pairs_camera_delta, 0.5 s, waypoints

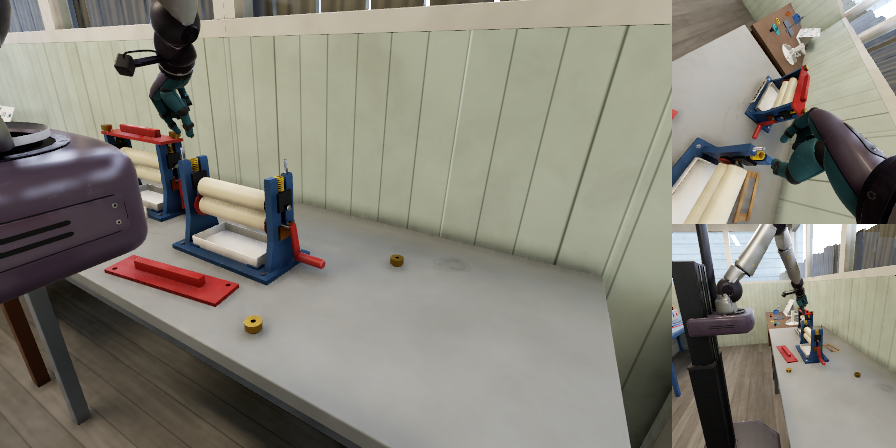R -333 -203 768, 16 75 65, -81 -28 51, 17, tips 15 24 124, 15 69 126, 6 43 73, -10 41 66, -21 40 59. Base. Camera 397, 2 -92 -40

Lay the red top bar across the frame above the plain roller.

position x=+0 y=-4 z=-1 rotation rx=-0.1 ry=+0.6 rz=+0.2 grip=+4 thumb thumb_x=+0 thumb_y=-4 thumb_z=+1 index index_x=+0 index_y=+5 index_z=+1 middle middle_x=+0 middle_y=+0 middle_z=+5 ring ring_x=+0 ring_y=+0 ring_z=+0 little little_x=+0 little_y=-1 little_z=+0 | base forward=+0 left=+0 turn_left=+0.0
